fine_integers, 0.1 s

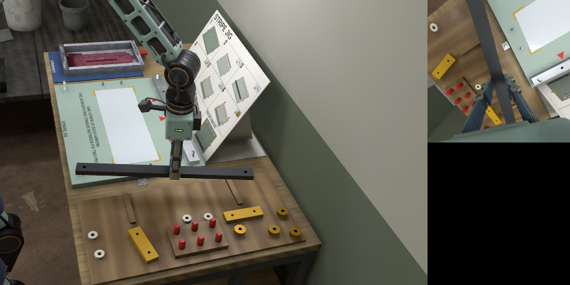R 536 -150 102, 1 -1 -100, 26 97 -1, 29. Base. Camera 241 -1023 943, 32 71 -63, 94 -32 12
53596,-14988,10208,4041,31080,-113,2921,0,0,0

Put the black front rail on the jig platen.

50675,-11240,10308,6613,30696,-13,52,-4,0,-1
